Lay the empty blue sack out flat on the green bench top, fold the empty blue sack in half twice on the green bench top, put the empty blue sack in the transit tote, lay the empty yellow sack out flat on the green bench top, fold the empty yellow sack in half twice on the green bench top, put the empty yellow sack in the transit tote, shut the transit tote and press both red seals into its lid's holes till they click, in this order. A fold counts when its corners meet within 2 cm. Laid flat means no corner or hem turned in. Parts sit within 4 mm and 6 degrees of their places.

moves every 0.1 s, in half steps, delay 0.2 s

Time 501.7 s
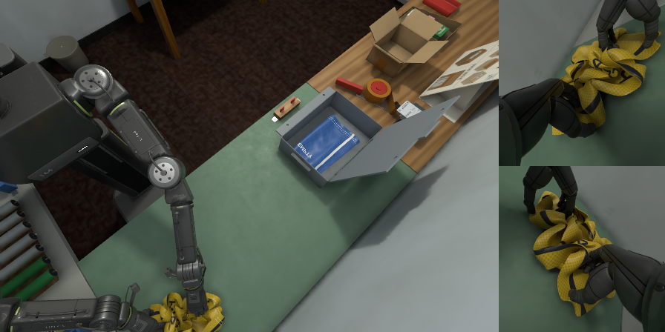C570 R415736198501600499579499438040t512513604i517565605m503566605r489566602l477568592e329659221 L449735213500600495494505600040t513487604i517434605m503434604r489434601l477432592e436665306

Ri501501500
Li501501500
Rt501504500i500494499m500496500r500496500l500498500 Lt500496500i500505500m500504501r500504500l500505500
Rt501510500i500488500m500490501r500490500l500492500 L500510506t500490500i500510500m500509500r499510500l500511500
R500510500t501512500i500487500m500488501r500488500l500490500 Lt500488500i500512500m500512500r499512500l500513500
Rt501507500i500494500m500490500r500490500l500490499 Lt500489500i500511500m500511500r500510500l500505500
Rt501498499i500495499l500496499 L500510506503500500500t501491498i500505499m500502500r500504500l500503500
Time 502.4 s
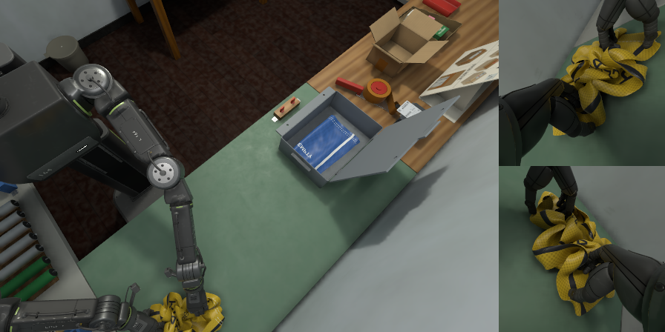C570 R415735198501600499579499438035t512514605i518561605m503562605r489562602l477565592e330659221 L449735213500600494494506600034t513484604i518437605m504437605r490438602l477437592e435665306

Rt502512497i499492498m500497498r500493500l500494500 Lt502480493i499511497m500505499r500504500l500504500
R500510500499500499500t503525493i499487496m500495498l500492500 Lt504470486i499517493m500508497r500504500l500506500
Rt504535487i499483494m501493497 L499508507501500501500t503475488i499516494
R499506501497500497500r500498500 Lt503482491i500514495r500503500
Rt502518492m500495499r500497500l500497500 Lt503484492l500501500
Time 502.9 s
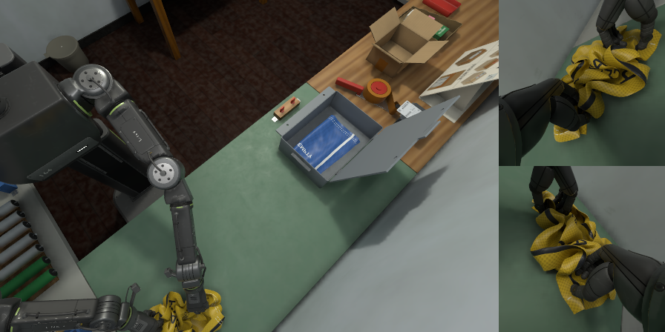C570 R416736198501600499579499438010t513527603i517547604m503551604r489549602l477553592e330659221 L449735213501600495494505600004t513464601i517449604m503447604r490448602l477447592e436665306

Rt502514494i500491497r500497500l500497500 Lt502485493i499513496m500506499r500502500l500502500
Rt501510497i500493498m500497500r500497500l500497500 Lt502488494i499512496r500502500
R499506501t500506499i500495499m500498500r500497500l500497500 Lt501490496i499510497m500505500r500503500l500502500
Rt500503499i499496499r500497500 Lt501494498i500509498m501504500l500502500
Rt499501500i499497500m500499500r500497500l500498500 Lt500497499i500507498m501502500
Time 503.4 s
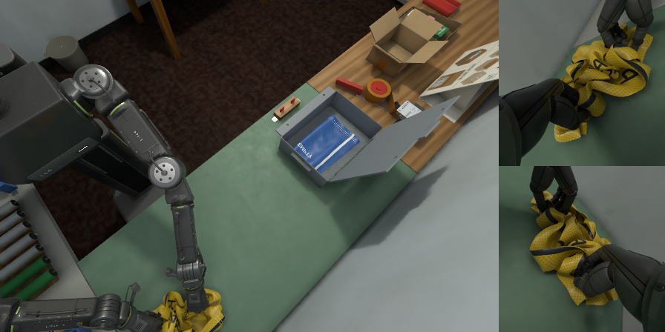C570 R416736198502600498579497438000t514533602i518545604m503547604r489545602l477546592e329659221 L449735213500600494494506600002t513463601i517449605m503449603r490451603l477450592e436665306

Rt499499500l500498500 Lt500499500i500505498r500502499
Rt499499501i500499500 Lt500501501i500504499m500501501l500501500
Rt500498501 Lt500503502i500503500
Rt500498501m500501501
Lt500502501i500502500m500500501
R499504501t500502500i500497500m500499500 L499506507t500496499i499505498m500502500r500501500l500501500
R499500501t500506499i500496499m500498500 L499502507t500493498i499506498
R499498501t500506498i500495498m500498499 L499500507m500502500
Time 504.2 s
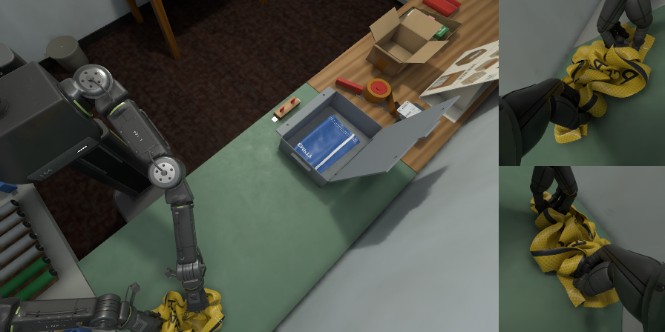C570 R416736198502600498579497438001t513532603i518544605m503547605r489542603l477543592e329659221 L449735213500600494494506600005t513468604i518450606m504451604r490455602l477453592e436665306

R497498503t500507498m500497499r500498500l500499500 L499498507
R497496503i499494498 L499498507t501493498r500501500
Rt500507498 Lm500503500l500501500
Rl500499500
Li500505498r500501500
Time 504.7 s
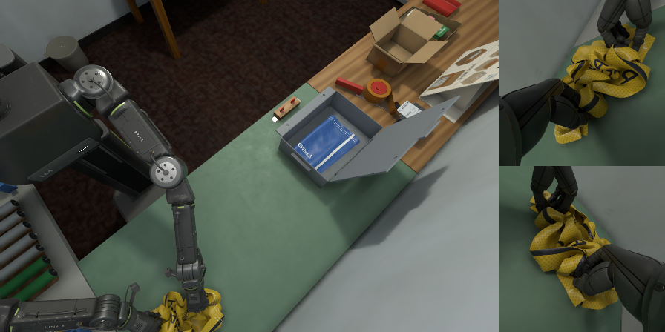C570 R416736198502600498579498438000t514532603i518545605m503546605r489541603l477542592e329659220 L449735213500600495494505600003t513467603i517452605m503451605r490455602l476454592e437664307

Lt501492497i500506498m500503499
Ll500501500
Rm500497499
hold
R499498501 L497498506
R499486501r500499500e506486500 L499486504e497486497
R499468501e506470500 L499470504e499470499
R500452503t500508497e504456501 L499452504e501456499
R500448503e504452501 L497446506e500452500
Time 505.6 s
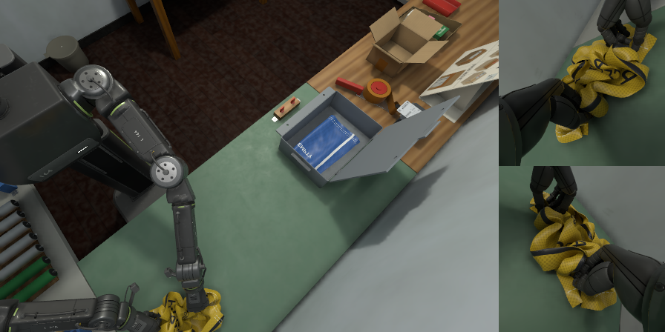C570 R415735198502600498579498438000t513532604i517544605m503545605r489540603l477541592e328659220 L449734213500600495494505600002t513467603i517452605m503453605r489457602l476456592e437664307

R500456503e507456504 L497454506e493458499
R500472503 Le489474497
hold
hold
hold
